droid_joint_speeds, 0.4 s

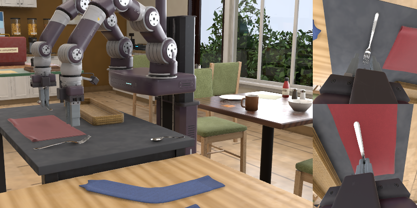R joints -17 37 17 87 0 39 -71, 485 -56 84, -1 0 -100, 100 -3 -1, 6. L joints 16 39 15 86 0 40 -17, 498 313 83, 0 0 -100, -1 -100 0, 36. Torso joints 731. Base. Camera 928 1515 372, -53 -83 -18, -85 53 0

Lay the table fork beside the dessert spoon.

[0.00, -0.02, 0.01, 0.02, 0.00, -0.01, 0.00, 1.00, 0.00, -0.02, 0.01, 0.02, 0.00, -0.01, 0.00, 0.62, 0.000, 0.078, -0.041, 0.000]
